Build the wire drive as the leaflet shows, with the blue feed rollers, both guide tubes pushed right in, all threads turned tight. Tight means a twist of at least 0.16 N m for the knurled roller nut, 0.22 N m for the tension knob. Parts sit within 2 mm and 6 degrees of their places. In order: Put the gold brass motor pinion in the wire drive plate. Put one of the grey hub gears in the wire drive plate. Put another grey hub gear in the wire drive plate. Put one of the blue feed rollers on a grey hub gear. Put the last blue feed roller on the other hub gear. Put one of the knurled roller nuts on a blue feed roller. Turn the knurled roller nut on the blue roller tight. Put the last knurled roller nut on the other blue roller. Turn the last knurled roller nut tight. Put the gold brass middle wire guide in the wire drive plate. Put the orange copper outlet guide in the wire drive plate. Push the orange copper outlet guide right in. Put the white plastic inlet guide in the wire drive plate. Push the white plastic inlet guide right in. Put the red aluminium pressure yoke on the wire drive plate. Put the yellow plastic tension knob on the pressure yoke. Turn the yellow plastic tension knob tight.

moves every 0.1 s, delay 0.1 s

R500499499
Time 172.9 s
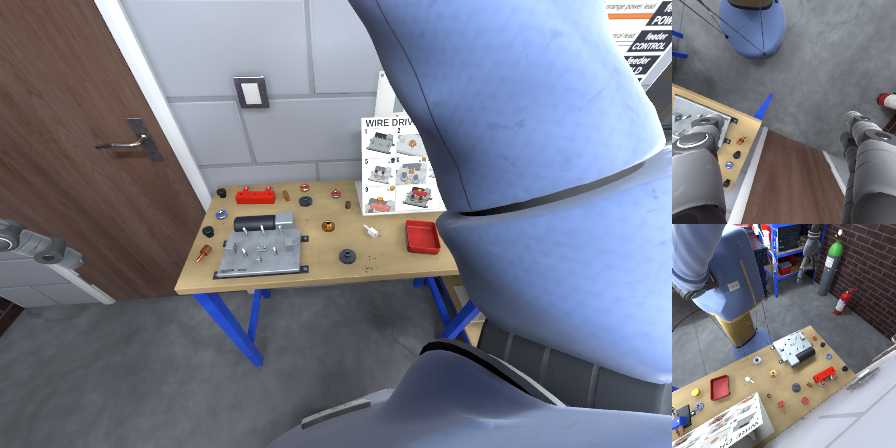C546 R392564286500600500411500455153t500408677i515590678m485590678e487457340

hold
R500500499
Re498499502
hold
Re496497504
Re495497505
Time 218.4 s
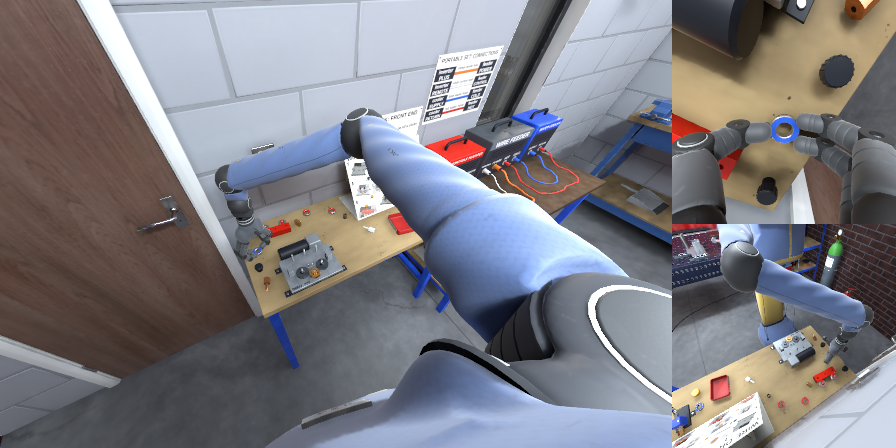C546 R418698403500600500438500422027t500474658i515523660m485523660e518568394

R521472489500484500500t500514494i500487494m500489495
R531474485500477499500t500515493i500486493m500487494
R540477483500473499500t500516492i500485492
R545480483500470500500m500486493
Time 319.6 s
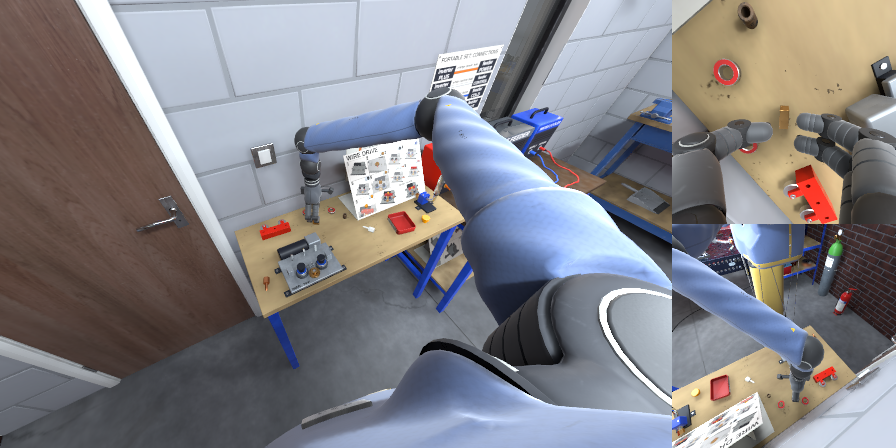C546 R475689446500600500489500401026t500475658i515524660m485523660e563560398

hold
hold
R500504499
R501511499500499500500
R501515498
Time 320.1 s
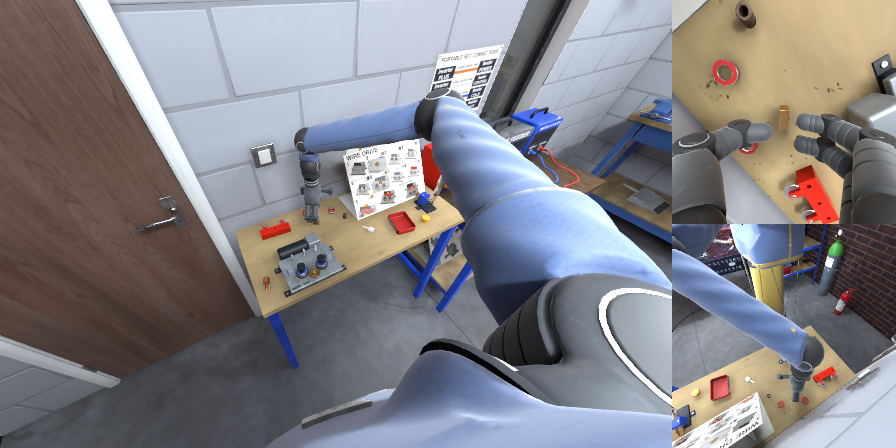C546 R475691446500600500489500401026t500475658i515524660m485523660e562562398

R500515499e493509500
R500512499
R500508498t500504500i500496500m500496500
R499503498t500505500
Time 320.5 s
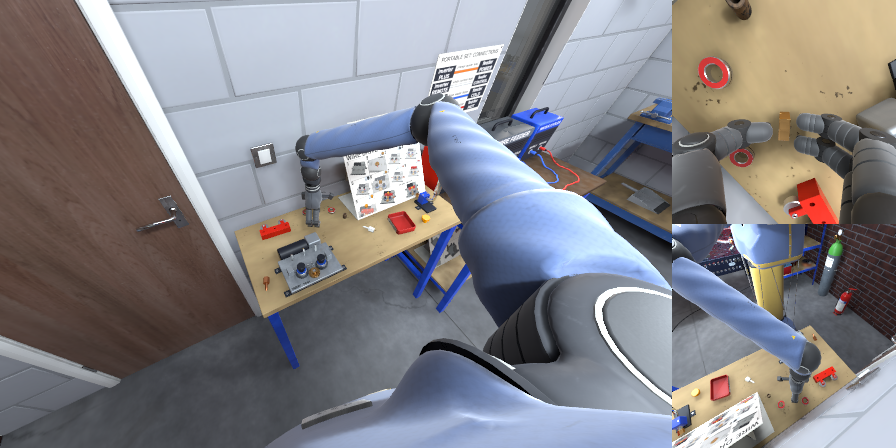C546 R475697446500600500490500401026t500475658i515524660m485523660e561564398

Ri500496500m500496500
Rt500503500i500496500m500495500
Rt500503500i500496500
Ri500496500m500496500
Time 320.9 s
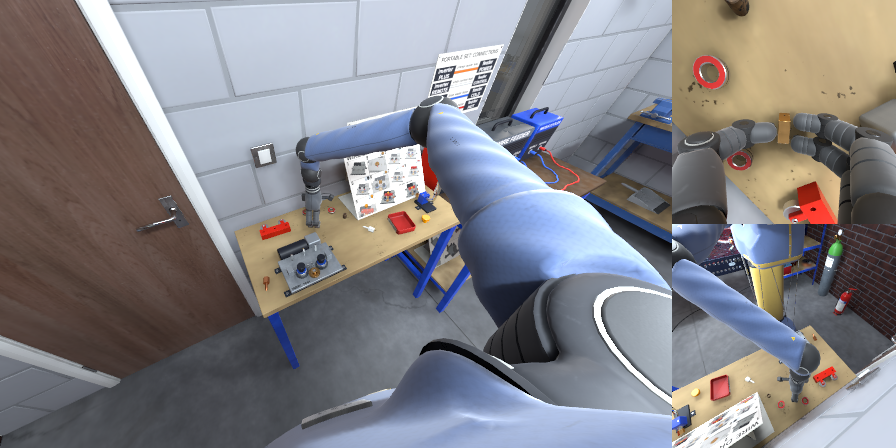C546 R475698446500600500490500401017t500480658i515519660m485519660e561564398

Rt500503500i500496500m500495500
Rt500499500i500496500m500501500
Rt500501499i500499499m500499499
Rt500507496i500495497m500495497
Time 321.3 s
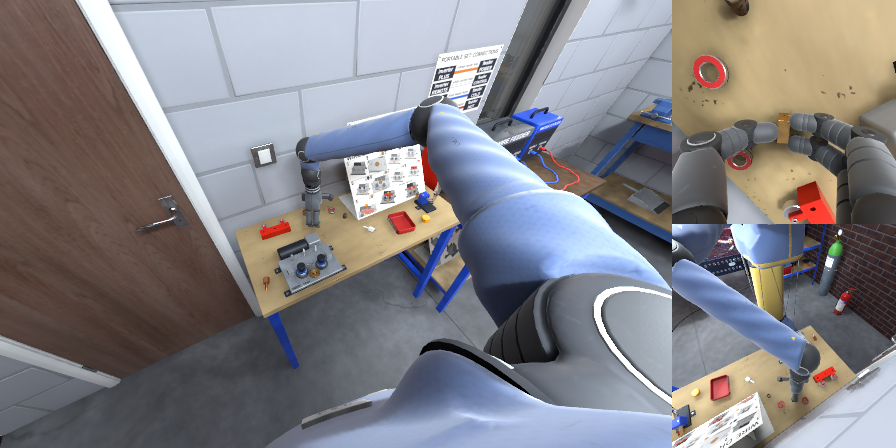C546 R475698446500600500490500401012t500482659i515515660m485515660e561564398

Rt500513493i500492495m500490495
Rt500513492i500490494m500489494
Rt500513493i500489495m500488495
hold
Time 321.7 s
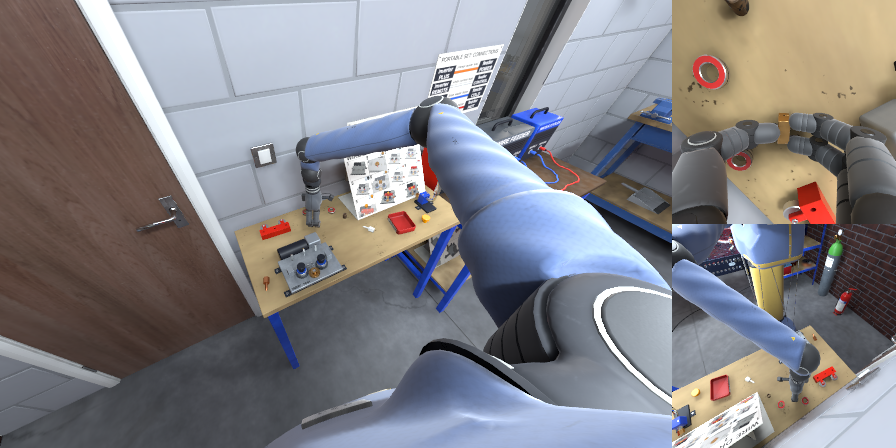C546 R475698446500600500490500401009t500484657i515515659m485515659e561564398

hold
hold
R500490499
R500481497500502500500
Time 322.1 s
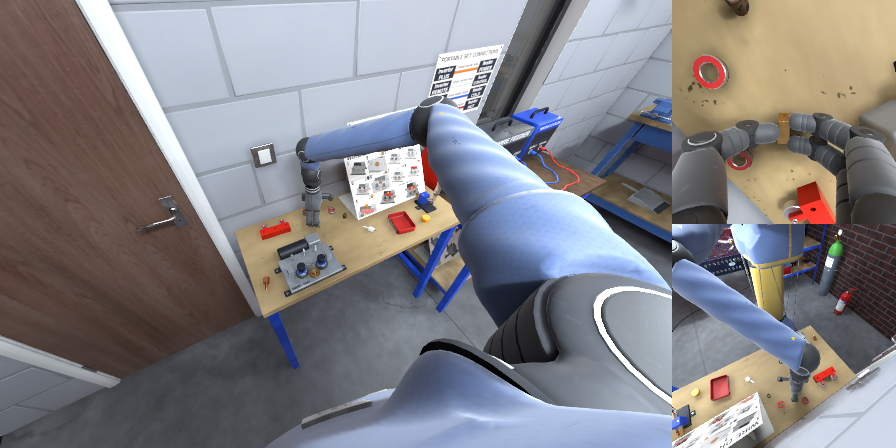C546 R475698446500600500490500401008t500484657i515514659m485514660e561564398

R499476492500508500500
R499476486500516500500
R499479479500524500500
R498482474500530500500
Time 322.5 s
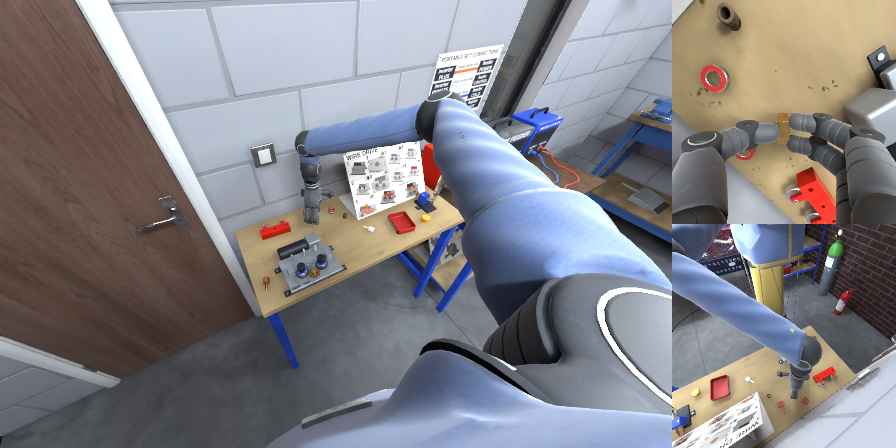C546 R475689442500600500473500404008t500484658i515514659m485514660e567561397

R498484470500535500500e510503499
R497484468500538500500e509502499
R497486466500538500500
R498489466500538500500
